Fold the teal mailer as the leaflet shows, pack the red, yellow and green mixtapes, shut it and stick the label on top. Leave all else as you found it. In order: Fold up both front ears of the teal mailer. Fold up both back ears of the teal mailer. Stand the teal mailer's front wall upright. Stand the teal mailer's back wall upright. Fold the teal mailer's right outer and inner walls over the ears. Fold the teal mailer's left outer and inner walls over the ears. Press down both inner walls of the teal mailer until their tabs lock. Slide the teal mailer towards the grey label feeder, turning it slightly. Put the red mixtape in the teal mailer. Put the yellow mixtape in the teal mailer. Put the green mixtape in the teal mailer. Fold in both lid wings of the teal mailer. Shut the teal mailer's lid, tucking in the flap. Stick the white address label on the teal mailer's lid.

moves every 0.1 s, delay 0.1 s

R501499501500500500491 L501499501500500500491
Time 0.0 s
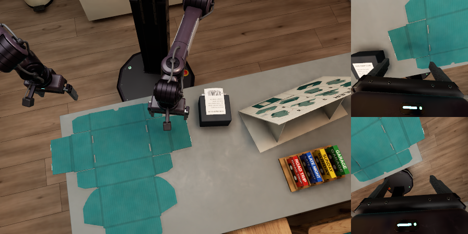C571 R397724340500600500401500511110e350629391 L493740326500600500401500511110e519689414

R502499503499495501500
R503498506498488503482 L501499501500500500482
R504498508497484504500
R504498509496483504489 L501500501500500500486
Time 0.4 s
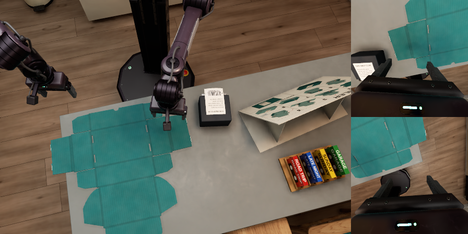C571 R397723341498600498400498499092e350628391 L493740326500600500401500511092e519689414

R504498509496483504500
R504498508497483505491 L501499501500500500491
R505498508497482505500
R505498508497482504491 L501500501499500500491
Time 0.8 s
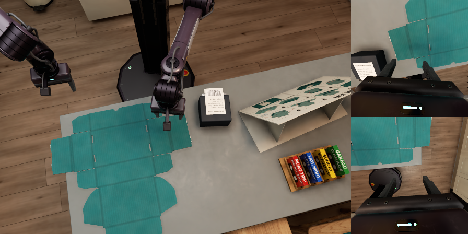C571 R399723344492599491404490473073e349628392 L493740326500600500401500511073e519689413

R505498509497483504500 L501500501
R505498509496483504491 L501499501500500501491
R504499508496483504500e498497502
R503499509497483504491e498496502 L500499501500500500491
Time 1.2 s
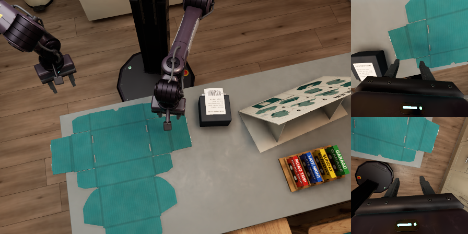C571 R401722348490598483416482449055e348627393 L493740326500600500401500511055e519689414

R504498508497483504500e498496502
R504498508497483504491e499498503 L501500501500500500491
R505498508497483504500
R505498509497483504491 L501500501500500500491
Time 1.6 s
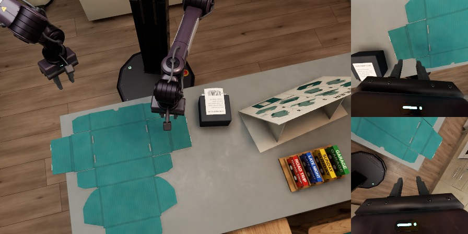C571 R402722351489596476434475429037e347626395 L493740326500600500401500511037e519689414

R504498509496483504500
R504499508496483504490 L501499501500500500491
R504499509497483504500
R504498509497483504492 L501499501500500500491
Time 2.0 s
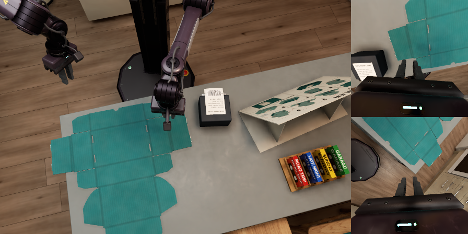C571 R404722354491594468457467416018e345626398 L493740326500600500401500511019e519689414

R504498508497482504500
R504498508496483505490 L501500501500500500491
R505498508496483504500
R505498508497483504500
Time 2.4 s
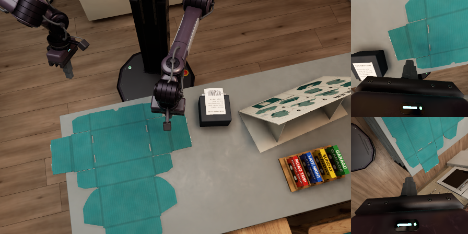C571 R405721358494592461483460410000e342625403 L493740326500600500401500511000e519689413

R503498506498487503500
R502499503
R501500501499499500500
Re501498498 L501499500
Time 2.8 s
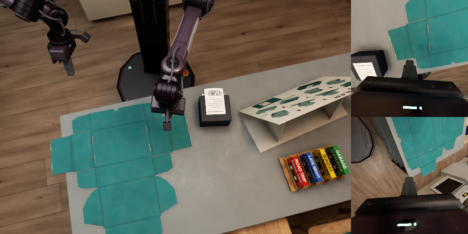C571 R406721359497591458498458409000e340624408 L493740327500600500401500511000e519689413

hold
hold
hold
hold
R501499502
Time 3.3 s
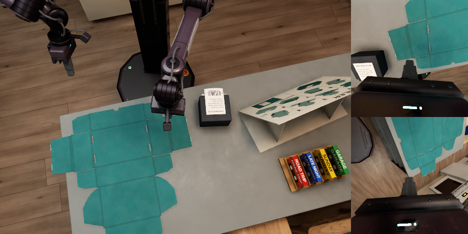C571 R406721359497590457498457410000e340624408 L493740326500600500401500511000e519689413

R502499502 L502499502
R502499502
L501500502
hold
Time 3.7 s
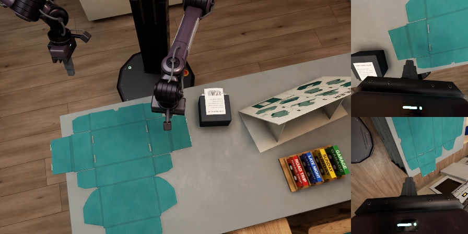C571 R406721360497590457498457410000e340624408 L493740327500600500401500511000e519689414

R501499501 L501499501
hold
L501497497498501500500
L499491491495503499500
L497483483492505497500
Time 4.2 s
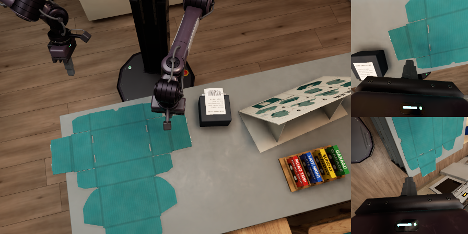C571 R406721360497590457498457410000e340624408 L493739326500600499401500512000e519689414

L494475475488508496500
L491466469484511495500
L486459467481514494500
L481454469479517493500
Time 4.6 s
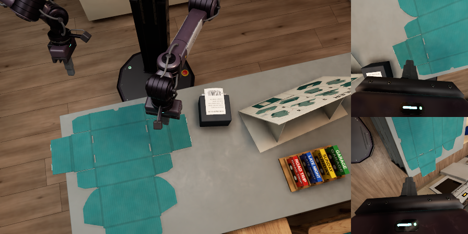C571 R406721360497590457498457410000e340624408 L490728315505598481403510523000e525688408

L477452473478519492500
L474453480478521492500
L472457490479523491500e530481471
L472464501481525490500e532476471
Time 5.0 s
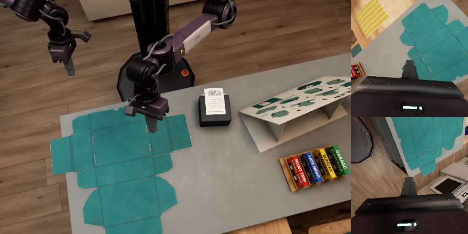C571 R406721360497590457498457410000e340624408 L480708303506585448415532543000e537682396

L476475511484526490500e533473474
L482488520488526490500e533470477
L492500528493525488500e533468481
L504511535497524487500e533466487
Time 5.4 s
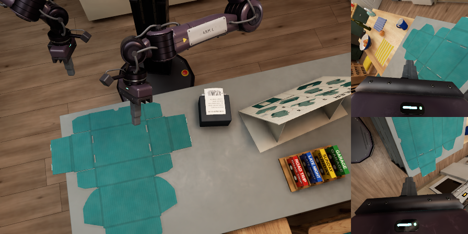C571 R406721360497590457498457410000e340624408 L469697307495569428443557559000e553670383

L516520539501521487500e533465492
L527526541504517487500e531465497
L536528542507514487500e529467500
L543528542510511488500e526469504
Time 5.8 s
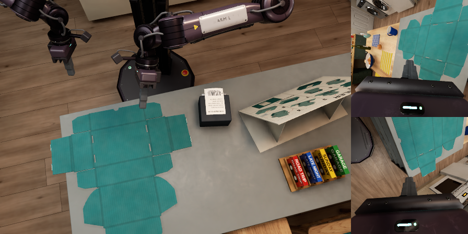C571 R406721360497590457498457410000e340624408 L475704323486571431478566572000e568653379

L546526541511508489500e524471508
L546522540511505490500e520474509
L544518538511503491500e516478510
L538514534510501492500e513483508
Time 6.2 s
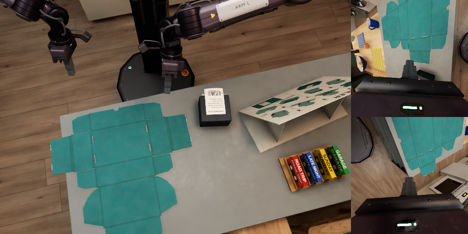C571 R406721360497590457498457410000e340624408 L494715341491583444498556583000e579639382

L531510529508500494500e509486508
L524506523507499496500e507490507
L516504516505499497500e505494503
L509502509
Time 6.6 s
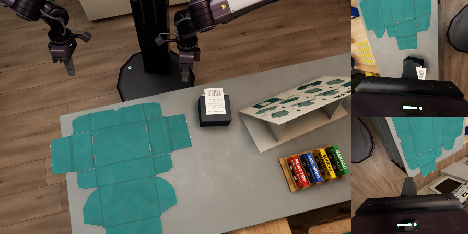C571 R406720360497590457498457410000e340624408 L508720354499590456503544590000e584633387

L503501503501500499500
hold
hold
L500499501
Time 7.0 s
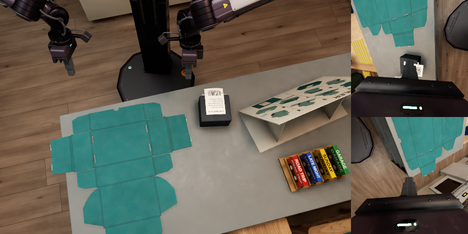C571 R406721360497590457498457410000e340624408 L511721356500591458504542591000e585632387

hold
B501499501
B505491507
B512480518
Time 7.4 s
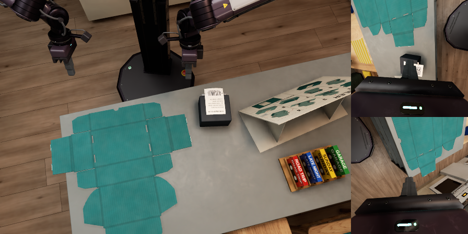C571 R406720359497590457498457410000e340624408 L511721356500591458503542591000e585632387

B520468528
B527459535
B530454540
B531453542
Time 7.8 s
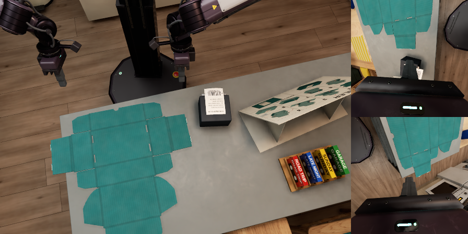C571 R399720346501590457506457410000e329624391 L503721352504591458495542591000e575632389

B530454541
B527459536
B521467529
B514479520
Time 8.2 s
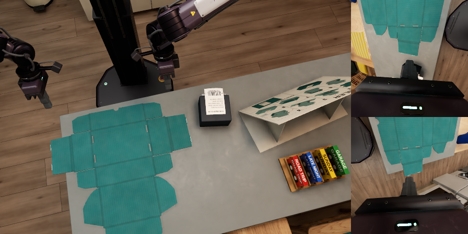C571 R390721327506591458517457411000e316624363 L492721345510591459484542589000e560632392

B506491509
hold
hold
hold
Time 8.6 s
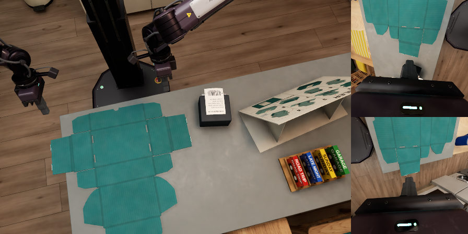C571 R389720324507590458519457412000e313624354 L491720345511591459482542589000e556631393

hold
hold
hold
hold
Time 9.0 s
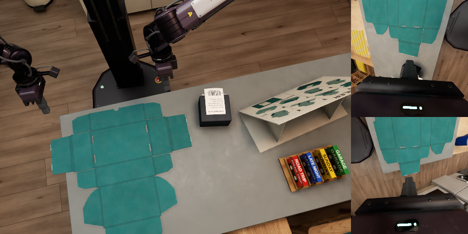C571 R389721323507590458519457412000e313624355 L491721345510591459482542589000e556632393

hold
hold
hold
R500503500e501503499 L500503500e500503499
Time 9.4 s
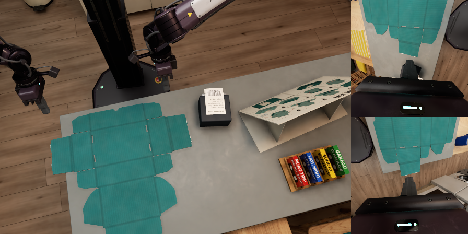C571 R389720324507590458519457412000e313624355 L491721345510591459482542589000e556632393

R499509500e501510499 L500509500e500510499
R499516501e501517499 L499516501e500517499
R500522501e501521499 L500522501e500521500
R500526501e501523499 L500526501e500522500
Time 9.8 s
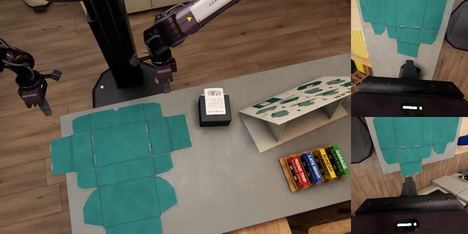C571 R389726323507590458519457412000e313628354 L491726345510591459482542589000e556636393

R500523502e501522499 L500523502e500521500
R500519501e500520499 L500519501e500520500
R500519501e500520499 L500519501e500520499
R499520501e500520499 L500520501e500521499
